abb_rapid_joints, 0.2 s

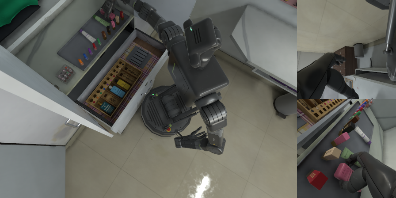R joints 3 66 42 37 71 -82 -99, 239 -799 752, -8 -28 -96, 85 48 -21, 43, tips 15 19 124, 24 77 125, 7 77 125, -10 41 57, -21 40 52. L joints -10 35 -42 70 50 -110 47, -105 309 546, -92 -21 34, 40 -46 79, 96, tips 15 12 123, 21 -106 124, 4 -106 125, -13 -107 122, -28 -104 102. Torso joints 221. Base. Camera 429 233 1815, -18 -24 -95, -92 39 7
T_ROB_R: MoveAbsJ [3.3,65.9,41.8,37.0,71.2,-82.2,-99.2], vmax, fine, tool0;
T_ROB_R: g_MoveTo 43.4;
T_ROB_R: Set_thumb [14.9,18.6,124.2];
T_ROB_R: Set_index [23.8,76.9,125.3];
T_ROB_R: Set_middle [6.7,77.0,124.9];
T_ROB_R: Set_ring [-9.6,40.9,57.1];
T_ROB_R: Set_little [-21.4,40.3,52.4];
T_ROB_L: MoveAbsJ [-10.3,34.9,-41.9,70.1,50.3,-109.8,47.4], vmax, fine, tool0;
T_ROB_L: g_MoveTo 96.0;
T_ROB_L: Set_thumb [15.1,12.0,123.1];
T_ROB_L: Set_index [21.1,-105.7,124.2];
T_ROB_L: Set_middle [4.0,-106.2,125.3];
T_ROB_L: Set_ring [-12.5,-106.9,121.6];
T_ROB_L: Set_little [-28.1,-104.4,102.2];
Set_torso [221.3];
Set_base [0.0,0.0,0.0];

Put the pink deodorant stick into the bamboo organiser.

T_ROB_R: MoveAbsJ [-0.7,67.5,46.4,43.6,71.3,-86.4,-93.7], vmax, fine, tool0;
T_ROB_R: g_MoveTo 28.4;
T_ROB_R: Set_thumb [17.2,46.6,116.7];
T_ROB_R: Set_index [22.4,61.4,122.4];
T_ROB_R: Set_middle [5.8,63.2,120.9];
T_ROB_R: Set_ring [-10.1,41.4,56.5];
T_ROB_R: Set_little [-21.0,40.3,52.3];
T_ROB_L: MoveAbsJ [-10.3,34.9,-42.0,70.0,50.3,-109.7,47.3], vmax, fine, tool0;
